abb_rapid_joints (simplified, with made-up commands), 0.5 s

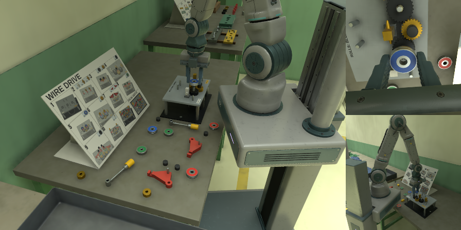R joints 54 17 5 144 -4 18 -115, 252 -226 154, 0 0 -100, -94 34 -1, 38. Torso joints 595. Base. Camera 374 745 677, -3 -81 -58, -100 4 -1
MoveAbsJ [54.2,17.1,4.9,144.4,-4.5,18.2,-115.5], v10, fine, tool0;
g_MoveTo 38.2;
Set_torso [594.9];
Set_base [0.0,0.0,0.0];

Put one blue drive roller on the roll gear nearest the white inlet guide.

MoveAbsJ [54.0,18.4,4.6,144.5,-4.8,16.8,-115.1], v20, fine, tool0;
g_MoveTo 28.3;
